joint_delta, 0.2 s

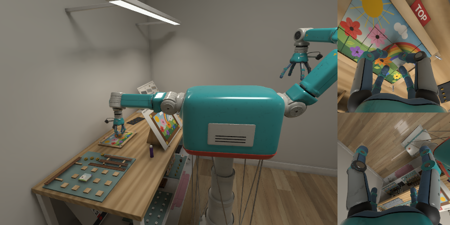R joints 17 146 1 106 -31 93 105, 279 -396 465, 0 0 -100, 0 100 0, 126, tips 0 -73 123, 72 0 123, 0 72 123, -72 0 123. L joints 14 91 -40 67 -82 64 61, 307 740 45, 0 9 -100, 15 99 9, 32, tips 0 22 121, 26 0 123, 0 -23 122, -27 0 122. Torso joints 517. Base. Camera -842 130 654, 92 17 -35, 17 -98 -4

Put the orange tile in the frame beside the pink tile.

Ri500500500r500500500 L485504494534479463542485t500500500i492500498m500505498r508500498
